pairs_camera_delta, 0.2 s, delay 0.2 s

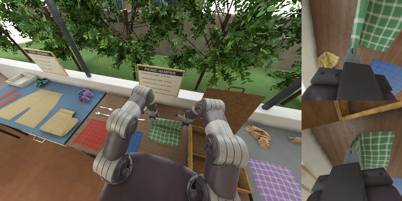R 285 202 895, 4 44 90, -26 87 -41, 2. L 35 156 936, 11 46 88, -25 87 -42, 2. Base. Head 15 48. Camera 956, 0 -67 -75

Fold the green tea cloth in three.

R: position x=+0 y=+9 z=+13 rotation rx=-1.5 ry=-0.1 rz=+0.1 grip=-2 | L: position x=+1 y=+9 z=+14 rotation rx=-1.4 ry=-0.5 rz=+0.5 grip=-2 | base forward=+0 left=+0 turn_left=+0.0
